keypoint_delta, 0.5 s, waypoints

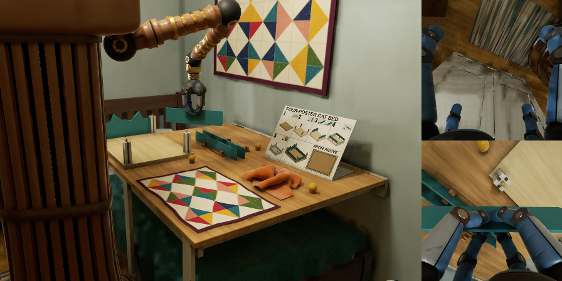R -83 415 1882, 1 100 1, -53 0 85, 5, tips 0 -12 178, 11 -1 177, -2 13 178, -13 1 178. L -1023 605 1888, 0 100 0, 98 0 20, 195, tips 0 110 179, 110 0 179, 0 -110 179, -110 0 179. Base. Camera 645, 0 29 96, 100 -2 0

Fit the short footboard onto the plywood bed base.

R447500463501500507498500492t497523484i473514479m508468476r534483473 L500500500500500500500500500 B500500500
